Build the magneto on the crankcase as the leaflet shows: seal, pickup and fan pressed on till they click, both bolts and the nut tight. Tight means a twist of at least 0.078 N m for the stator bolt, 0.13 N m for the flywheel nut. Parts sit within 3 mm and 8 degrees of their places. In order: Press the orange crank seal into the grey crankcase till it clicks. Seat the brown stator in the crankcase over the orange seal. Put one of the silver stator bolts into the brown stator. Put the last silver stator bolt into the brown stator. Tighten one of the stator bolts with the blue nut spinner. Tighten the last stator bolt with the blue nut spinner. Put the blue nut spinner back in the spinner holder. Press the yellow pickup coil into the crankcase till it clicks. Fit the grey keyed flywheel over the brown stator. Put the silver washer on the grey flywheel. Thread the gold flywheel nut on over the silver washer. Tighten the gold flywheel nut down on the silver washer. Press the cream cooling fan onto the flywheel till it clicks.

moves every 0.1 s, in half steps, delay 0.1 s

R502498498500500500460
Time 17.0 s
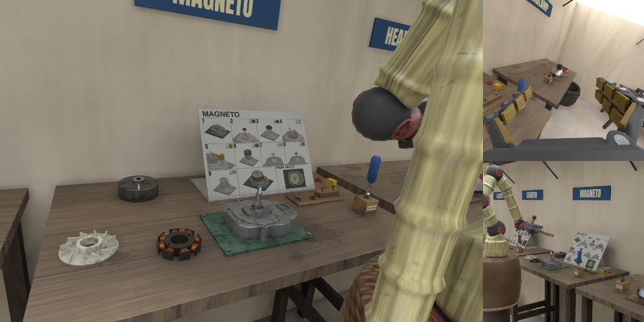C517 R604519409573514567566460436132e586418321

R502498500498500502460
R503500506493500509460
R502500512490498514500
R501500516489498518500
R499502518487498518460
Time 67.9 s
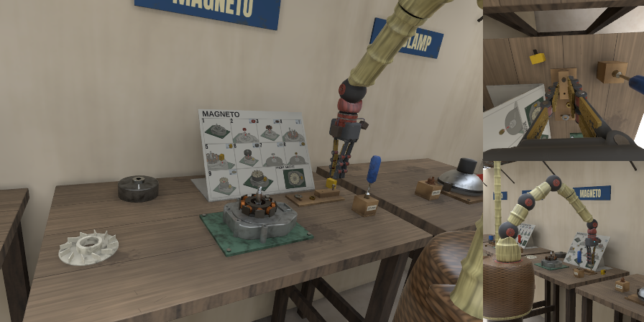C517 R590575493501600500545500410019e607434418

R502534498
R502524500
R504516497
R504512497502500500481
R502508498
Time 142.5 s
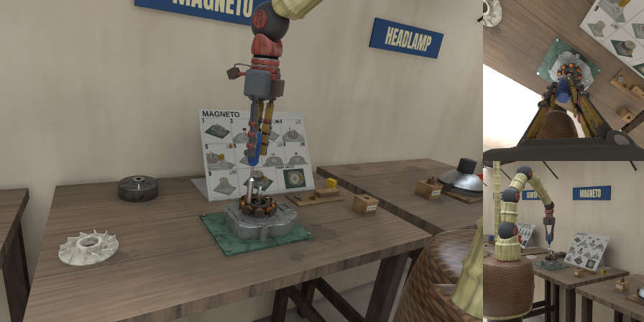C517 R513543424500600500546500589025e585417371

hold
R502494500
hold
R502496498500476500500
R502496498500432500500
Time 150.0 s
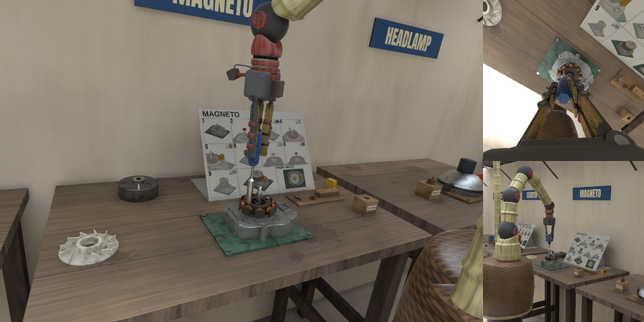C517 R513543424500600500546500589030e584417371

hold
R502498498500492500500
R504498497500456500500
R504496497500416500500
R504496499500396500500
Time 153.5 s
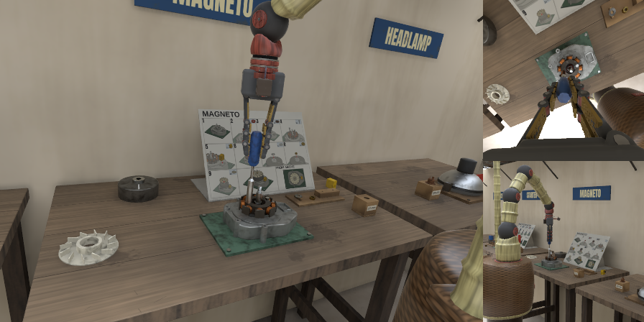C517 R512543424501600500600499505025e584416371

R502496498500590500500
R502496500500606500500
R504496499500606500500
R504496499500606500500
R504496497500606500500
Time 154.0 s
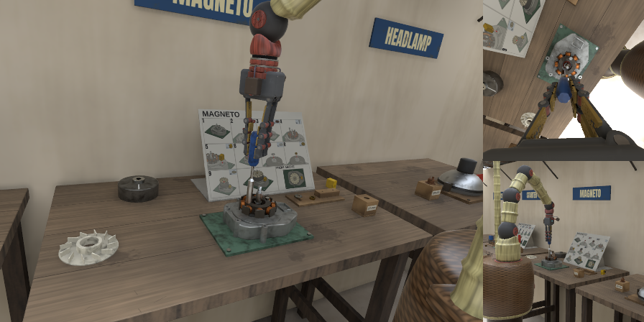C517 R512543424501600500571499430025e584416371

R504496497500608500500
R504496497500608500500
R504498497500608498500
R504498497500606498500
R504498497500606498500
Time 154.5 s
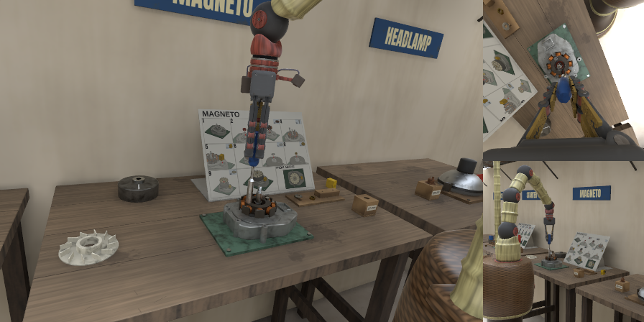C517 R512543424501600500478500402025e584416371

R506498497500608500500
R506498497500608500500
R506498497498606500500
R504498497498606498500
R504498497498608498500
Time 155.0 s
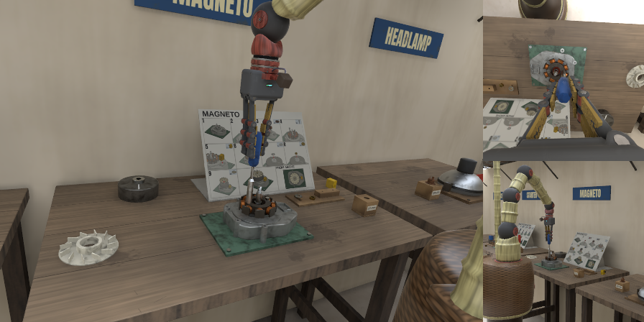C517 R513543424500600500406500466025e584416371

R503498495498608498500
R503498495498606500500
R503498495498606500500
R503498495498608500500
R503498495498608500500
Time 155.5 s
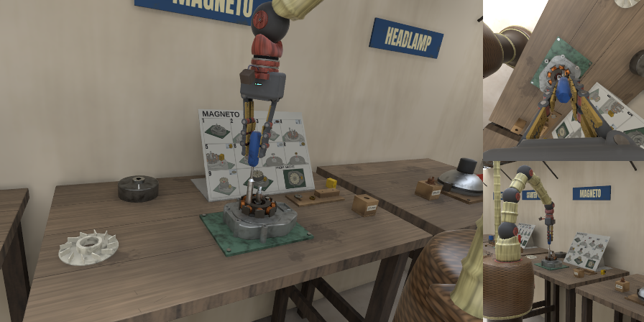C517 R513543424500600500421500561025e585416371

R501498496498606500500
R501498496498606500500
R501498496498608500500
R502498498498608500500
R502498498498600500500
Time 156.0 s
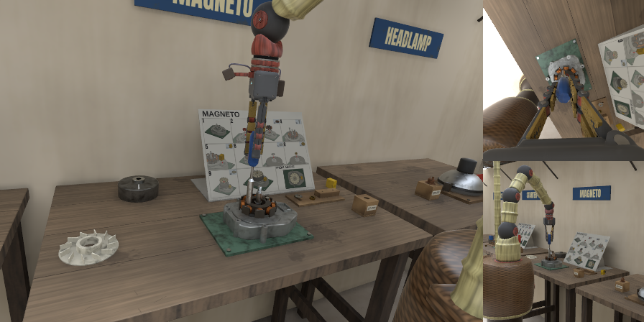C517 R513543424500600500509500600025e584417371

R501498496500564500500
R502498498500526500500
R502498498
hold
R502498498500502500518
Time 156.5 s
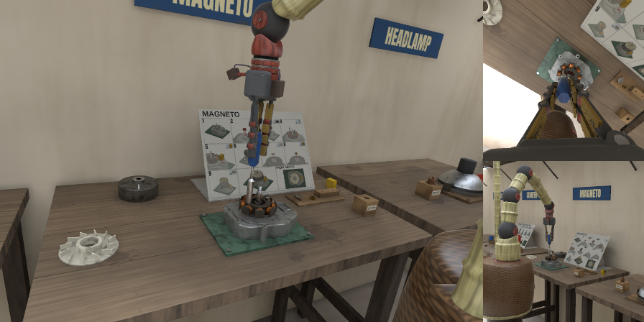C517 R513543424500600500545500589025e584417371

hold
hold
hold
hold
hold
hold
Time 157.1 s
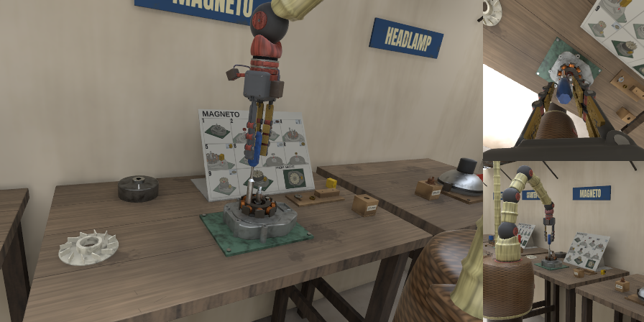C517 R513543424500600500546500589043e584417371

hold
R504496497500494500500
R502496498500462500500
R502496498500426500500
R504496497500410500500
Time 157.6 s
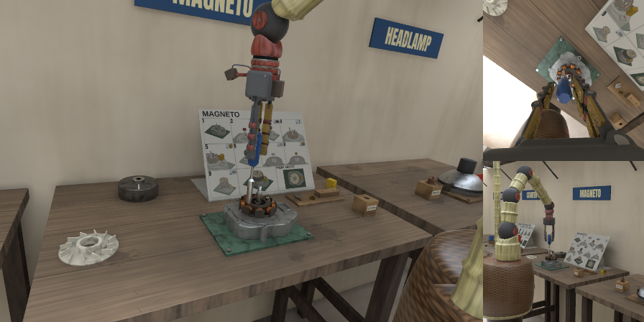C517 R513543424500600500519500598043e584417371

R504496499500408500470
R504496499500408500500
R502496498500414500500
R502496498500446500500
hold
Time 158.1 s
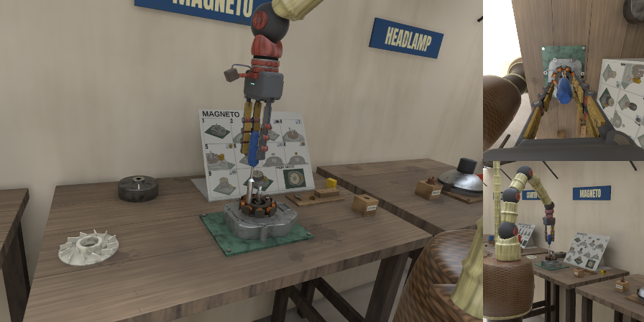C517 R513543424500600500447500585041e584417371

R504496497500498500500
hold
hold
hold
hold
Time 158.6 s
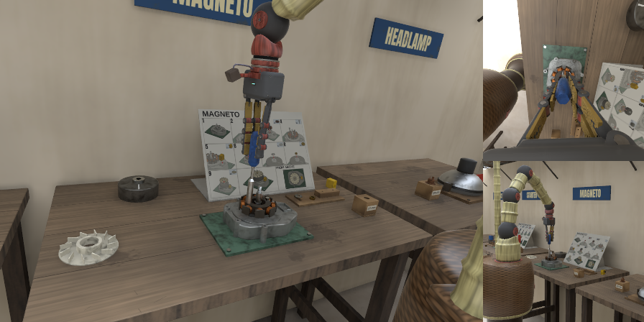C517 R513543424500600500446500584025e585417371

R502496498500534500500
R502496498500564500500
R504496497498552500500
hold
hold
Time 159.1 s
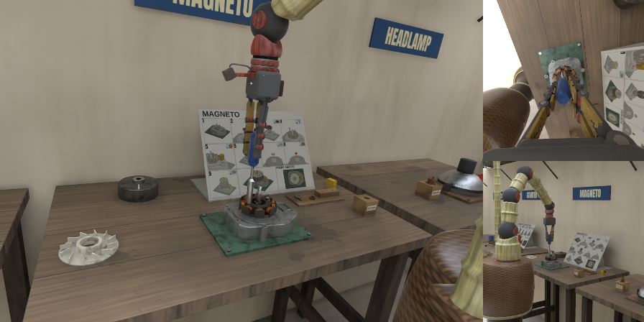C517 R513543424500600500472501596024e584417371

hold
R503496495500500500500
R503492495500494500500
R505466495500488498500
R508436499498480498500
R522410500498466498500
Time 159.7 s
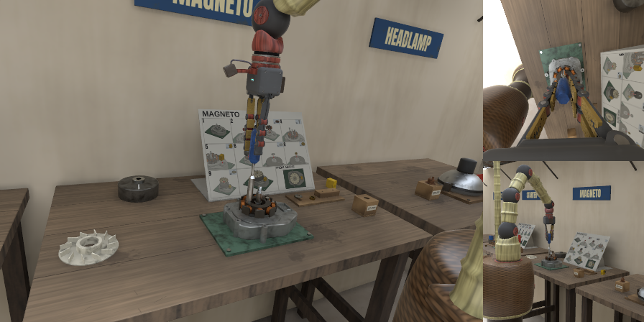C517 R513537424501600500464500593024e587415369

R543406503498450498500
R572426504497438496500
R594458506499432496500
R605488508499428496500
R609508510499424494500
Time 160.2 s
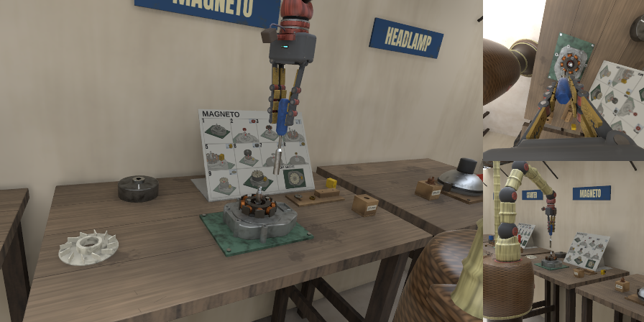C517 R533522425502600499419502559024e602408362

R605518510501422494500
R602520513503422493500
R600520517503422493500
R597520524503420493500
R596522528503420495500
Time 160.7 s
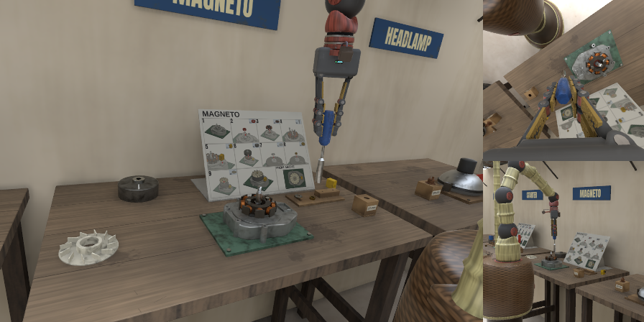C517 R560528430505600503401506489024e613406356

R595522532503422495500
R592520539505422495500
R591518545505422495500
R590520551505422495500
R589522558506422497500
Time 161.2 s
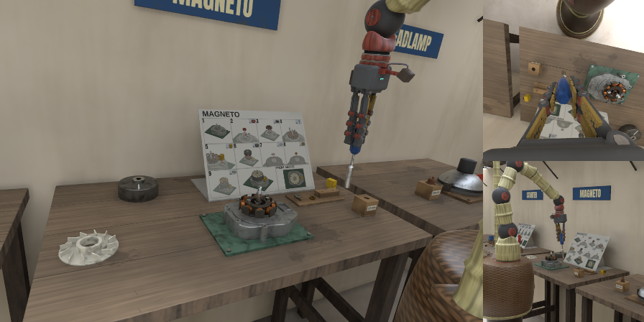C517 R584534441503600509434508425024e618406356

R590524562506424497500
R590524564506430497500
R590524562506436497500
R583526559506442499500
R557534539506456499500
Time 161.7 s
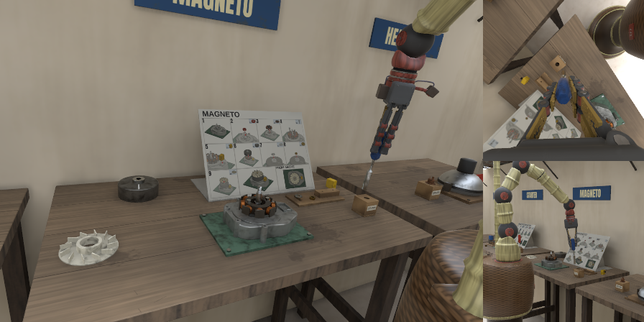C517 R606542458495599512491511401024e621409367

R532540519504472497500
R511526506504486497500
hold
hold
hold
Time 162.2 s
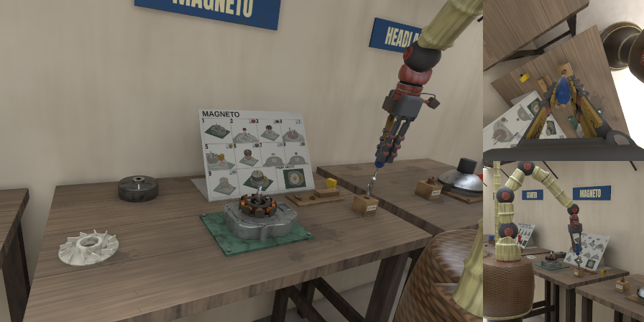C517 R610547461495599513505513401024e621411372

hold
hold
R502498500
R502498500
hold
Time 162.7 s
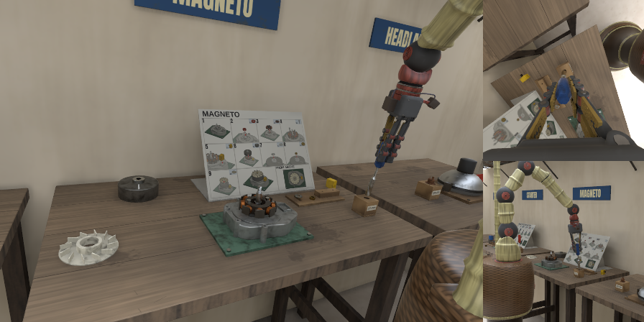C517 R610548461495599513504513401024e621411372

hold
R502504498
R500510498
R500510498
R502504498
R503500495
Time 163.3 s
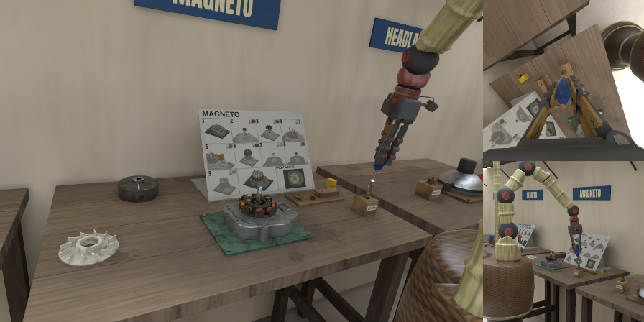C517 R610550461495599513504513401024e621411374

R505498493
R504498497498500498500
R500498502494500499500
R497498509489500496500
R496500511489500494500
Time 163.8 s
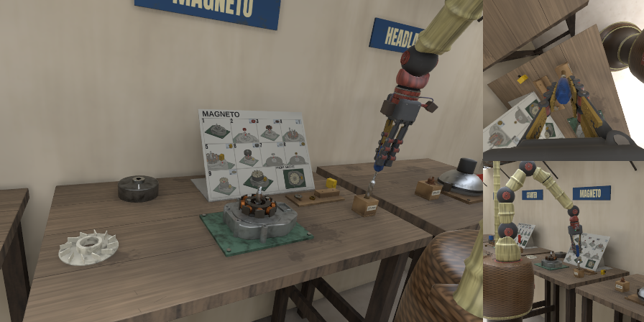C517 R610550461495599510504510401024e620412377

R494502515487500494500
R494502515487500494500
R497500509
Re496502525
hold
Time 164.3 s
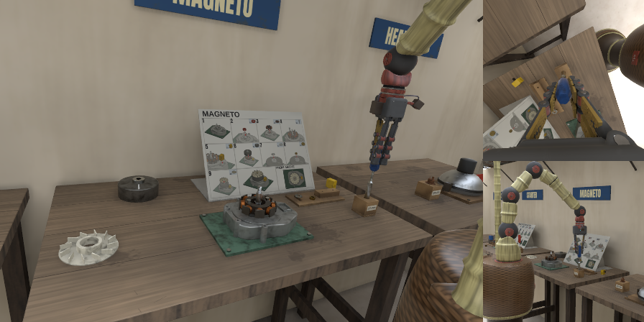C517 R608552465501600500505499400024e618414385

hold
hold
hold
R500500498500498500500
R502502498
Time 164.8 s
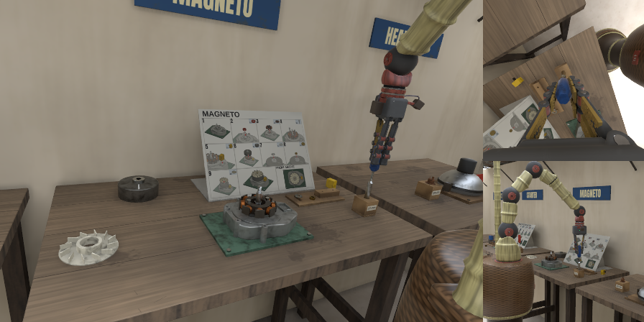C517 R608552465500600500505500400024e618414385

R502506498
R502508498
hold
R502500498
hold
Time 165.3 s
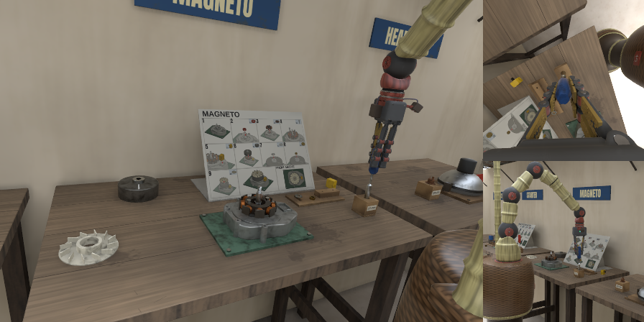C517 R608554465501600500506500400024e618415386

R504496497
hold
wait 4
R504514497
R504530497
R502532498
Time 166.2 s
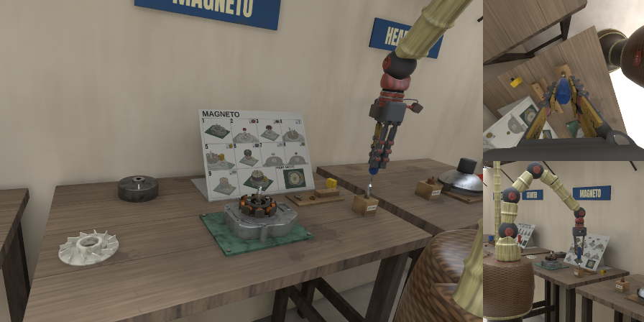C517 R608556465500600500506500400025e618416388

R502522498
R501510496
hold
hold
hold
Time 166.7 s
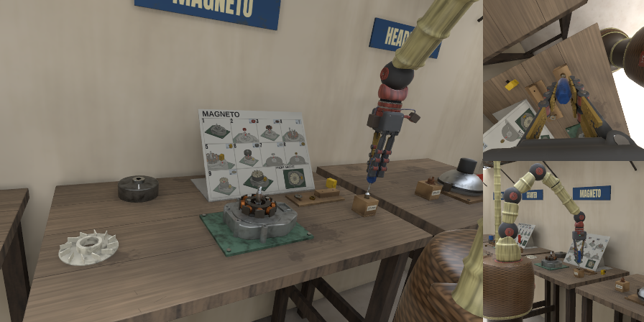C517 R608561465501600500506500400024e617417390

R502496500498500500518
R502494500
hold
hold
hold
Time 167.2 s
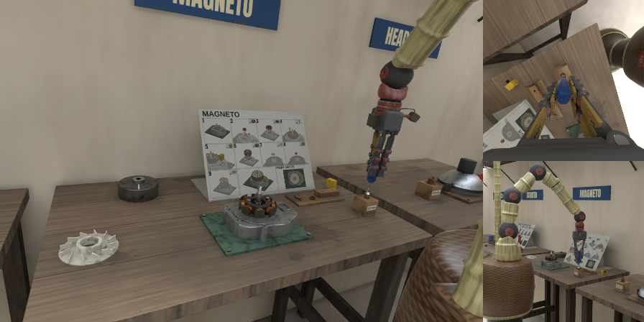C517 R608561465501600500506500400024e617418390

hold
hold
hold
hold
hold
